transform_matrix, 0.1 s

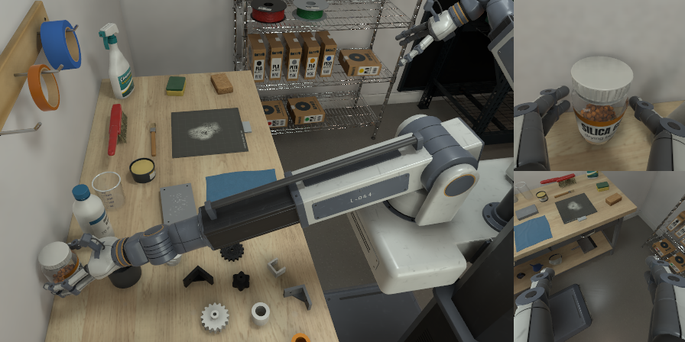R 516 6 316, 28 62 -73, 91 -41 1, 126, tips 0 -75 146, 12 74 147, -12 74 147. L 71 958 75, 16 91 -38, 99 -17 0, 86, tips 0 52 146, 12 -51 147, -12 -51 147. Camera -424 639 817, 69 -15 -70, -18 -98 4
right matrix: 0.299 0.911 0.284 0.516 0.668 -0.412 0.619 0.006 0.681 0.005 -0.732 0.316; gripper: 0.126; thumb: 0.000 -0.075 0.146; index: 0.012 0.074 0.147; middle: -0.012 0.074 0.147
left matrix: 0.061 0.985 0.159 0.071 0.376 -0.170 0.911 0.958 0.925 0.005 -0.381 0.075; gripper: 0.086; thumb: 0.000 0.052 0.146; index: 0.012 -0.051 0.147; middle: -0.012 -0.051 0.147

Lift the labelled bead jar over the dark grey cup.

right matrix: 0.299 0.911 0.284 0.516 0.668 -0.412 0.620 0.007 0.682 0.005 -0.732 0.316; thumb: 0.000 -0.070 0.146; index: 0.012 0.069 0.147; middle: -0.012 0.069 0.147
left matrix: 0.061 0.985 0.159 0.071 0.376 -0.171 0.911 0.958 0.925 0.004 -0.381 0.075; gripper: 0.081; thumb: 0.000 0.048 0.146; index: 0.012 -0.048 0.147; middle: -0.012 -0.048 0.147
